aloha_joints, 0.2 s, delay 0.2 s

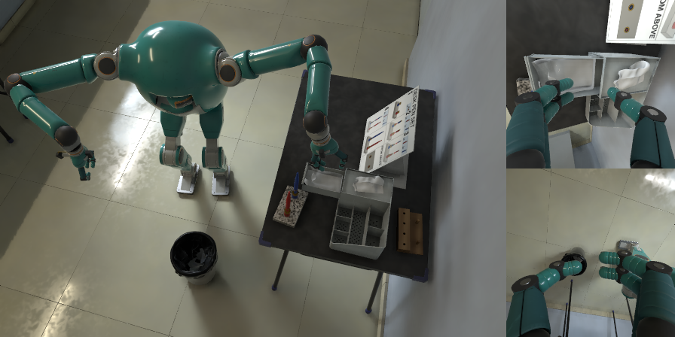R joints 80 92 -48 126 91 -85 -132, 425 -303 765, 0 0 -100, -99 -13 0, 21, tips 0 -20 129, 12 19 130, -12 18 130. L joints 69 123 -42 97 -84 82 86, 431 612 907, 7 34 -94, 17 92 35, 49, tips 0 34 145, 12 -33 146, -12 -33 147. Torso joints 314. Base. Camera 1233 431 2178, -52 -6 -85, -8 100 -2
[1.199, 2.147, -0.741, 1.697, -1.459, 1.429, 1.499, 0.39, 0.000, 0.034, 0.145, 0.012, -0.033, 0.146, -0.012, -0.033, 0.147, 1.391, 1.614, -0.837, 2.198, 1.597, -1.487, -2.297, 0.17, 0.000, -0.020, 0.129, 0.012, 0.019, 0.130, -0.012, 0.018, 0.130, 0.314, 0.000, 0.000, 0.000]

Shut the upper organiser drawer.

[1.190, 2.175, -0.632, 1.991, -1.430, 1.483, 1.786, 0.39, 0.000, 0.034, 0.145, 0.012, -0.033, 0.146, -0.012, -0.033, 0.147, 1.391, 1.614, -0.837, 2.198, 1.597, -1.487, -2.297, 0.17, 0.000, -0.020, 0.129, 0.012, 0.019, 0.130, -0.012, 0.018, 0.130, 0.314, 0.000, 0.000, 0.000]
